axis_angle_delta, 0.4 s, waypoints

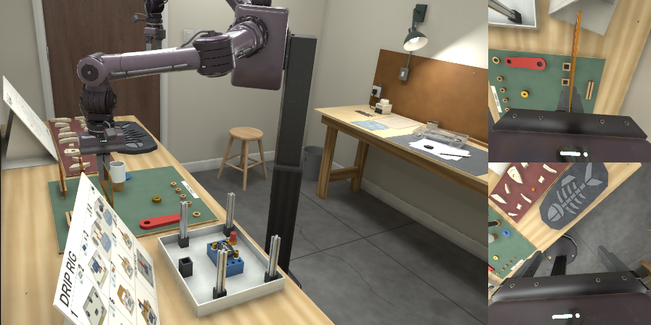R 503 -182 394, 0 0 -100, 0 -100 0, 110. L 395 560 185, 0 0 -100, 82 57 0, 3. Base. Camera -58 1468 655, 8 -92 -39, -99 -12 8

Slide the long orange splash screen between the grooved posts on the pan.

right position: 0.1 0.0 0.0; rotation: 0.86 0.51 0.08 0.1
left position: -13.8 3.4 3.0; rotation: -0.23 0.36 0.91 0.5; gripper: 0.0
base: 0.0 0.0 0.0
